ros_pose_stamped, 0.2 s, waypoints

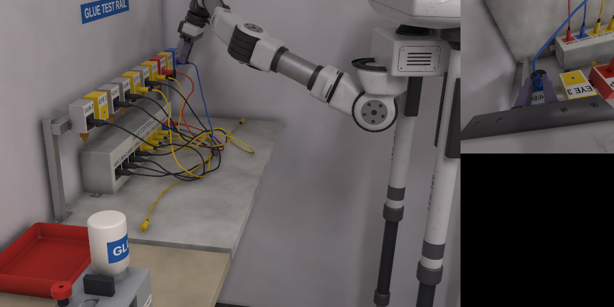R 746 -480 227, 34 -7 -94, 21 98 0, 21. Base. Camera 588 1285 573, 1 -93 -36, -100 0 -1
pose: {position: {x: 0.7461, y: -0.4801, z: 0.2274}, orientation: {x: 0.102, y: 0.979, z: -0.019, w: 0.176}}
gripper: {position: 0.0206}
base: {forward: 0.0000, left: 0.0000, turn_left: 0.000}

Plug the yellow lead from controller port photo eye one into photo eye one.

pose: {position: {x: 0.7292, y: -0.4810, z: 0.2434}, orientation: {x: 0.136, y: 0.975, z: -0.026, w: 0.176}}
base: {forward: 0.0002, left: -0.0001, turn_left: 0.000}
